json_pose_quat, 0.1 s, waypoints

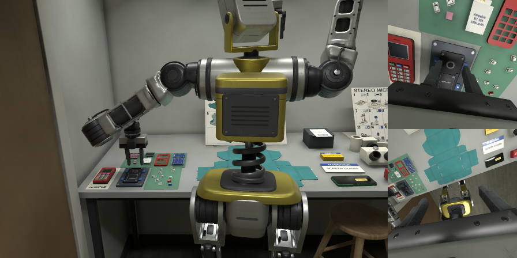R 338 -47 554, 0 0 -100, 0 -100 0, 110. L 285 475 49, 0 0 -100, 13 -99 0, 45. Base. Camera -869 4 589, 94 17 -31, 17 -98 -3
{"right": {"position": [0.338, -0.047, 0.554], "rotation": [0.001, -1.000, 0.000, 0.000], "gripper": 0.110}, "left": {"position": [0.285, 0.475, 0.049], "rotation": [0.001, 0.998, 0.065, -0.002], "gripper": 0.045}, "base": [0.000, 0.000, 0.000]}

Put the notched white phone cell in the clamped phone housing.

{"right": {"position": [0.338, -0.047, 0.555]}, "left": {"position": [0.299, 0.470, 0.054], "rotation": [0.003, 0.998, 0.064, -0.005], "gripper": 0.044}, "base": [-0.001, 0.000, 0.000]}
